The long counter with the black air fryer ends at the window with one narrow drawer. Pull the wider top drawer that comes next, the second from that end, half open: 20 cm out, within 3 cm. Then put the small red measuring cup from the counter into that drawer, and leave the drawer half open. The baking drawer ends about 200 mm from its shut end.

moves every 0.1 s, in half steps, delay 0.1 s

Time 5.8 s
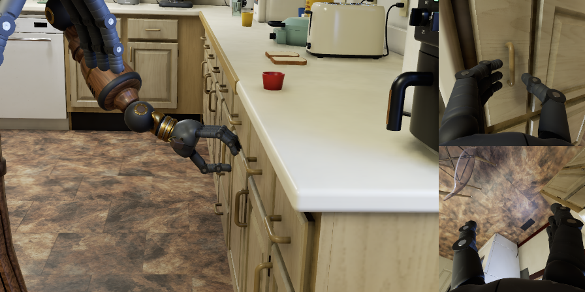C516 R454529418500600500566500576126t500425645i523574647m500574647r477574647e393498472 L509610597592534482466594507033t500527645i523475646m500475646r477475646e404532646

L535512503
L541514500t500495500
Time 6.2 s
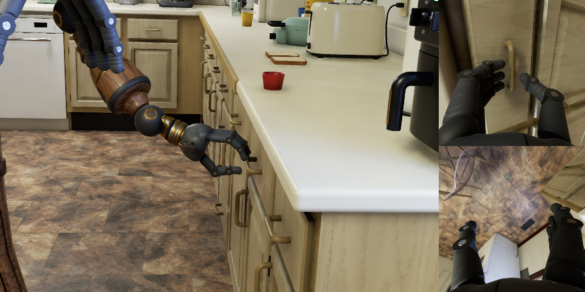C516 R454529418500600500566500576126t500425645i523574647m500574647r477574647e393498472 L516613598592534482466594507025t500523645i523480646m500480646r477480646e409534643

L524508497t500496500i500505500m500505500r500505500
L513504496t500496500i500505500m500505500r500505500
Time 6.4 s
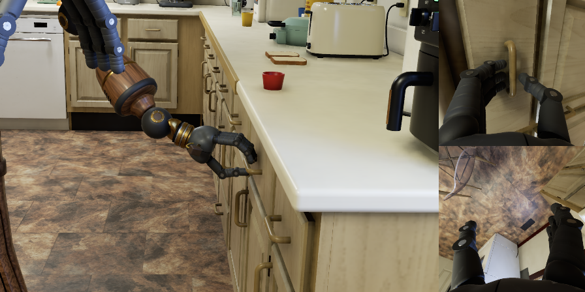C516 R455529418500600500566500576126t500425645i523574647m500574647r477574647e393498472 L520614597592534482466594507020t500521645i523483647m500483647r477483646e412534642

L507502499t500496500i500505500m500505500r500503501
L507502499t500496500i500505500m500505500r500502501
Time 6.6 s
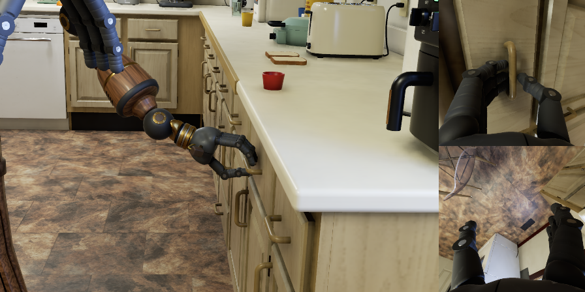C516 R454529418500600500566500576126t500425645i523574647m500574647r477574647e393498472 L520614597592534482466594507016t500519645i523485647m500485647r477488645e414535641

L507502499t500496500i500505500m500505500r500502501
L507502499t500496500i500505500m500505500r500502501
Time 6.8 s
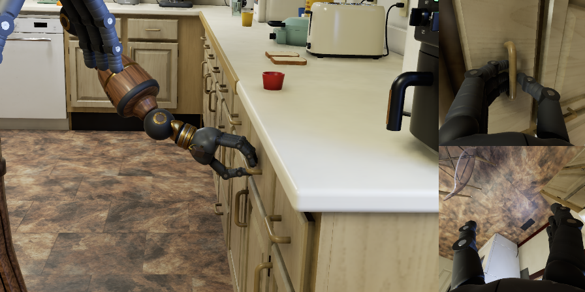C516 R454529418500600500566500576126t500425645i523574647m500574647r477574647e393498472 L521614597592534482467594507011t500517645i523488647m500488647r477491645e414535640

L507502499t500496500i500503500m500505500r500501502
Lt500496500i500500499m500505500r500500502
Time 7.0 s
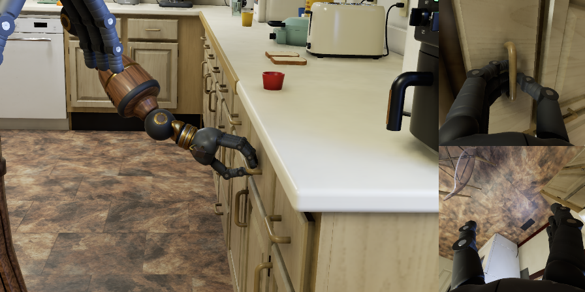C516 R454529418500600500566500576126t500425645i523574647m500574647r477574647e393498472 L521614597592534483466594507006t500514645i523490647m500491647r477494644e414535640

Lt500496500m500504500r500500502
Lt500496500i500499500m500503500r500500502
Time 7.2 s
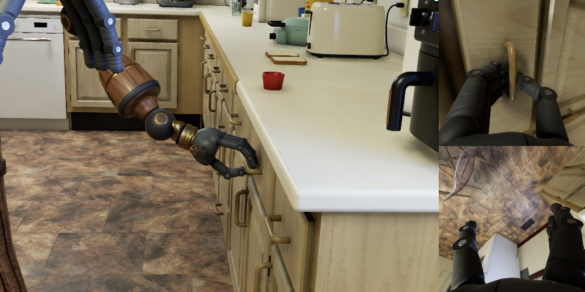C516 R454529418500600500566500576126t500425645i523574647m500574647r477574647e393498472 L521614597592534483466594507001t500512645i523490647m500494647r477496644e415535640

Lt500496500
Lt500495500
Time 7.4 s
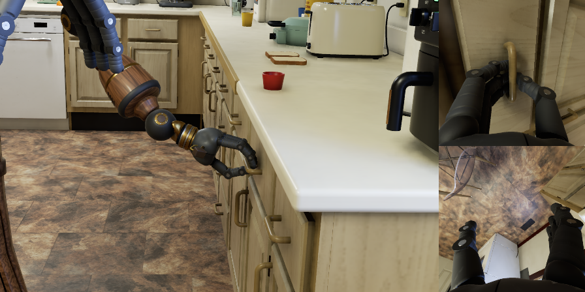C516 R454529418500600500566500576126t500425645i523574647m500574647r477574647e393498472 L521614597592534483466594507000t500511645i523489647m500495647r477498645e415535640

L496500501t500499500r500496502
L486500499t500492496i500505498m500506497r500501500
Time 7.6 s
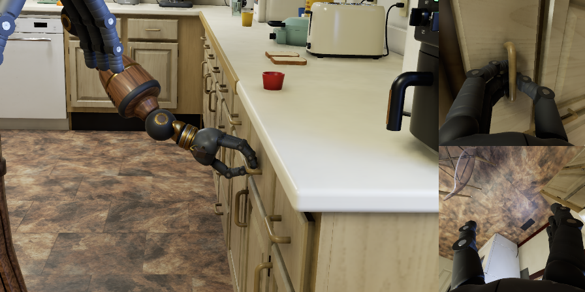C516 R454529418500600500566500576126t500425645i523574647m500574647r477574647e393498472 L521615597592534482466594507000t500510645i523489647m500494647r477498645e415535640

L470500497t500484491i500509496m500510495r500505497
L451500496t500483491i500511495m500511495r500507497
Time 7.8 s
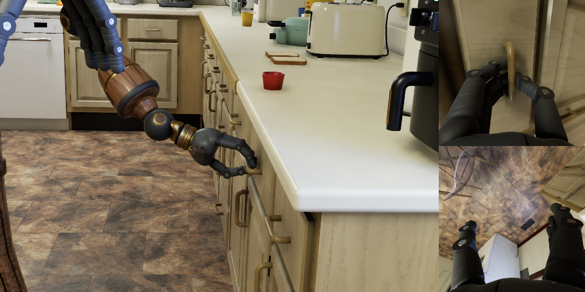C516 R455529418500600500566500576126t500425645i523574647m500574647r477574647e393498472 L520615597592534482466594507000t500509645i523488648m500495647r477497646e414535640

L428498495t500482490i500514494m500512494r500506497
L411498494t500482489i500516492m500514493r500505497
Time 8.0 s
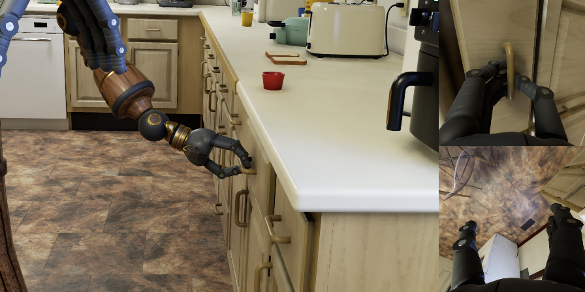C516 R455529418500600500566500576126t500425645i523574647m500574647r477574647e393498471 L516615596592534482466594506000t500507644i523488647m500495647r477500644e411535641

L408496494t500481489i500516493
L411496494t500481489i500517493m500514494r500504498
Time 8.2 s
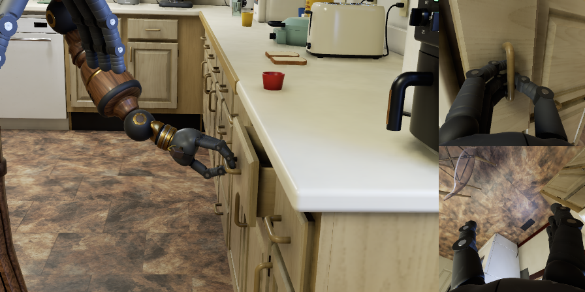C516 R455529418500600500566500576126t500425645i523574647m500574647r477574647e393498472 L506615596592535482466594506000t500507643i523489647m500496646r477502643e405534641

L414496495i500516493r500503499
L414496495
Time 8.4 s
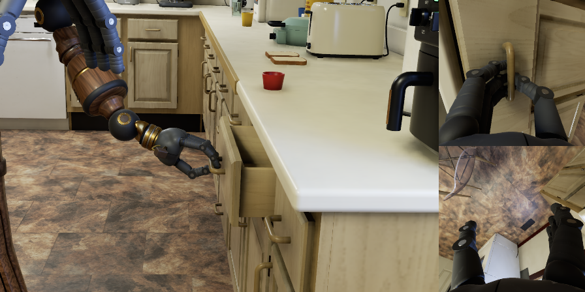C516 R455529418500600500566500576126t500425645i523574647m500574647r477574647e393498472 L498615595592535482466594506000t500507643i523489647m500496646r477502643e398533642

L414496495
L414496495
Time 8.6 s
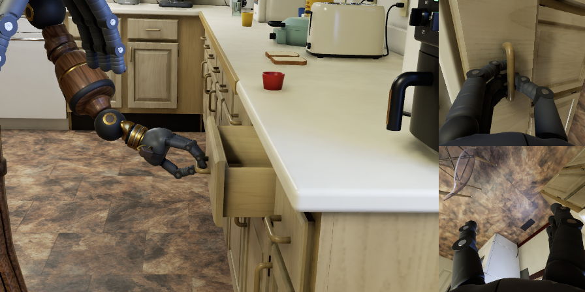C516 R455529418500600500566500576126t500425645i523574647m500574647r477574647e393498472 L489615595592535482466594506000t500507643i523489647m500496647r477502643e392532641

L424496496
L436496496
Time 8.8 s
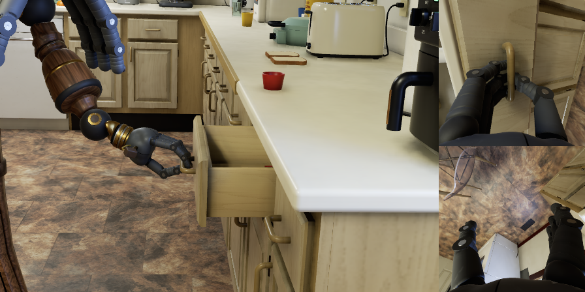C516 R455529418500600500566500576126t500425645i523574647m500574647r477574647e393498472 L481615594592535482466594506000t500507643i523489647m500496647r477503643e386530641

L453496496
L466496498i500516492
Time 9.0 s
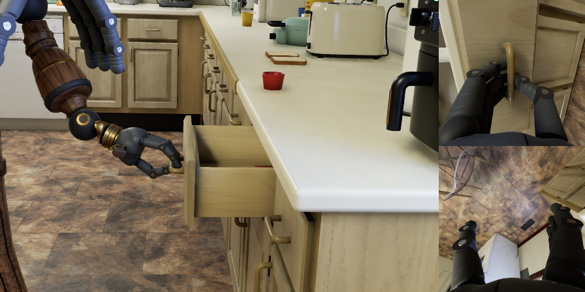C516 R455529418500600500566500576126t500425645i523574647m500574647r477574647e393498472 L476615594592535482466594506000t500507643i523490647m500496647r477503643e381529640

L480496499
L489496499
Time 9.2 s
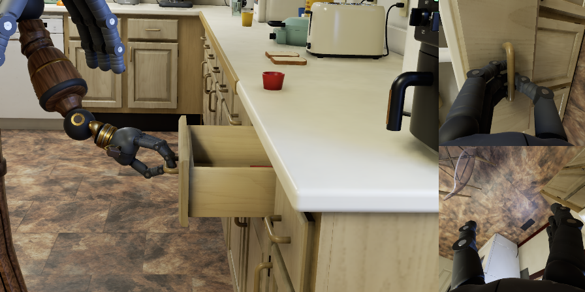C516 R455529418500600500566500576126t500425645i523574647m500574647r477574647e393498472 L473615593592534482466594506000t500506643i523490647m500496647r477503643e379528640

Lr500502500
hold
Lt500486493i500512495m500510495r500501500
L490496501t500495498i500504499m500504499
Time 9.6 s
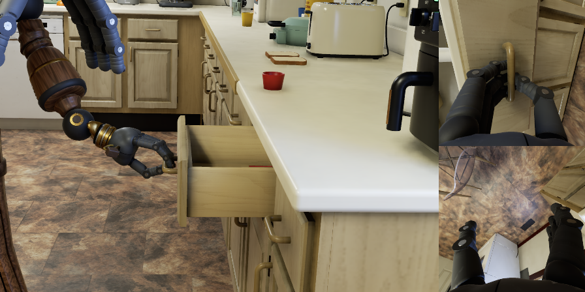C516 R455529418500600500566500576126t500425645i523574647m500574647r477574647e393498472 L473615593592534482466594506000t500507643i523490646m500496647r477503643e379528639

L486496499t500501500i500499500m500499500r500499499
Lt500502500i500498500m500498500r500497500
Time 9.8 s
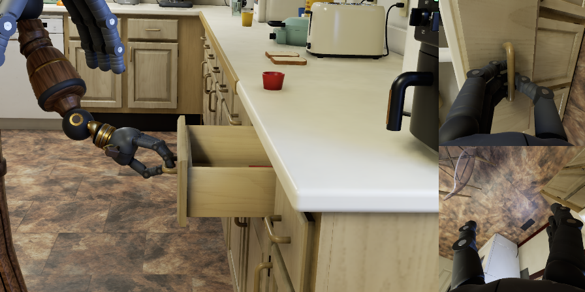C516 R455529418500600500566500576126t500425645i523574647m500574647r477574647e393498472 L473615593592534482466594506000t500508644i523489647m500495648r477503643e378528639

L490498501t500503499i500497499m500497499r500496499
L490498501t500503499i500497499m500496499r500496500
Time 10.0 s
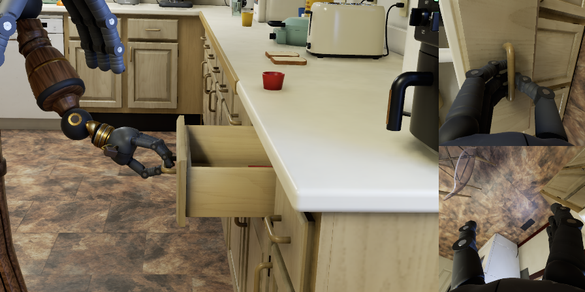C516 R455529418500600500566500576126t500425645i523574647m500574647r477574647e393498472 L472615593592534482466594506000t500510644i523487647m500493648r477501643e378528639

L490498501t500513500i500489499m500487500r500482502
L482498501t500523500i500482499m500480499r500474502
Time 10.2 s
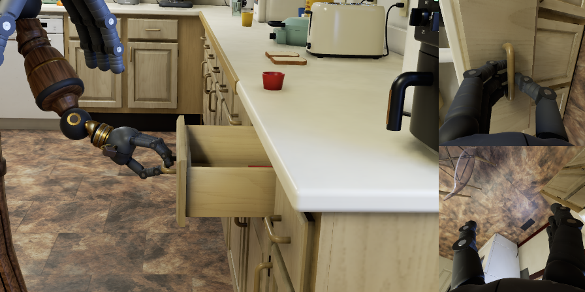C516 R454529418500600500566500576126t500425645i523574647m500574647r477574647e393498472 L471615593592534482466594507003t500512644i523484647m500491647r477498644e378527639

L473496500t500531500i500473499m500474499r500465501
L472492499t500531501i500473500m500474500r500471502
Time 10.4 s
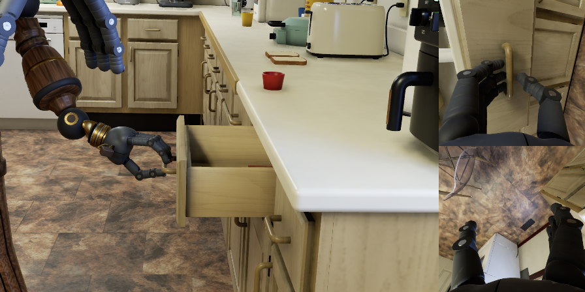C516 R454529418500600500566500576126t500425645i523574647m500574647r477574647e393498472 L469615593592535482466594507026t500523644i523475646m500480647r477482645e376527639

L473486500500498500500t500523500i500479500m500477500r500475501
L472474520498492504500i500490500m500484500r500484501
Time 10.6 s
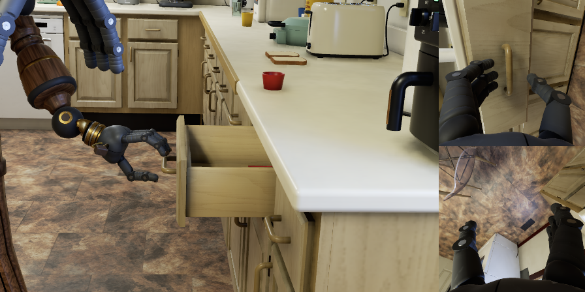C516 R454529418500600500566500576126t500425645i523574647m500574647r477574647e393498472 L466613593592534482466594507059t500541645i523458647m500464647r477464646e374526639

L473460541495486507500r500491500
L476452565495480510500
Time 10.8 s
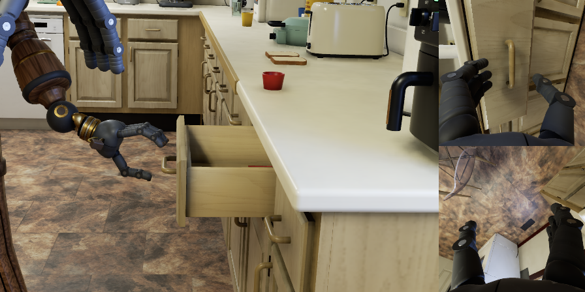C516 R454529418500600500566500576126t500425645i523574647m500574647r477574647e393498472 L463610596592536486464593504076t500548645i523452647m500454647r477454647e370523640

L482452584497476508500t500501500
L493456593498474507500
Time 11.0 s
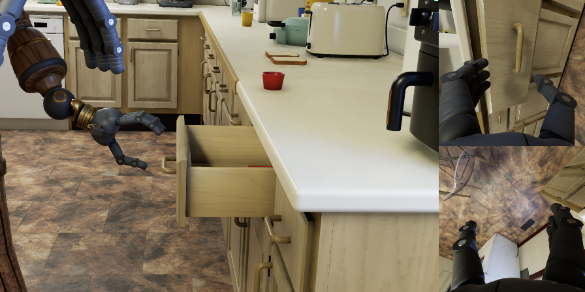C516 R454529418500600500566500576126t500425645i523574647m500574647r477574647e393498472 L460605604591540493460592500080t500550645i523452647m500452647r477452647e365518644

L503460595498474507500
L511464595500474506500
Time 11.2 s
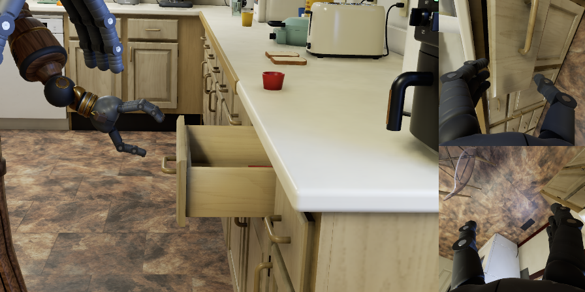C516 R454529418500600500566500576126t500425645i523574647m500574647r477574647e393498472 L460600615591542501458590495080t500550645i523452647m500452647r477452647e363513651

L517466596500474506500
L522468596500472506500
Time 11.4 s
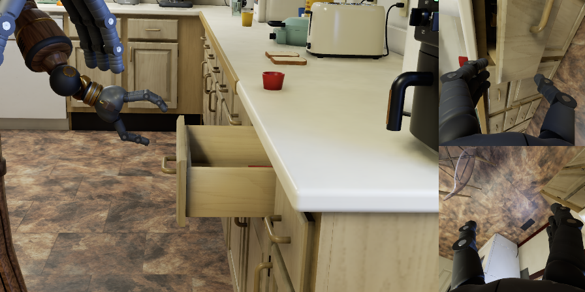C516 R454529418500600500566500576126t500425645i523574647m500574647r477574647e393498472 L461597626589545509456589490080t500550645i523452647m500452647r477452647e364509658

L530468595500472506500
L540468591500470508500
